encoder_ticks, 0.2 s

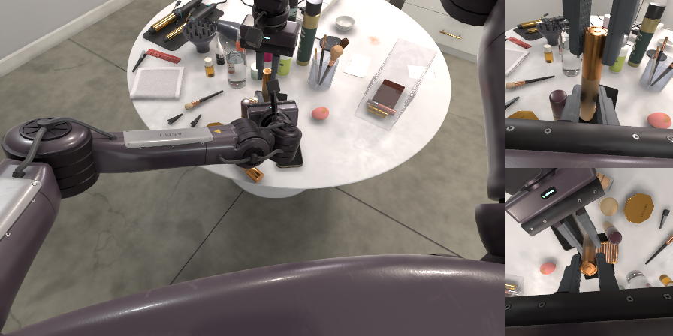R joints 112 15 -118 64 -79 28 164, 603 -138 993, 0 0 -100, 45 89 0, 20. L joints 72 2 -105 82 0 -76 -77, 602 -138 922, 94 -7 -34, -7 -100 0, 19. Torso joints 705. Camera 123 -13 1400, 50 -9 -86, -18 -98 0
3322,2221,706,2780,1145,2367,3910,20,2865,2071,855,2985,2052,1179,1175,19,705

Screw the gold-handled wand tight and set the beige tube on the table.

3321,2221,706,2781,1146,2368,3911,18,2865,2072,858,2986,2050,1179,1174,13,705
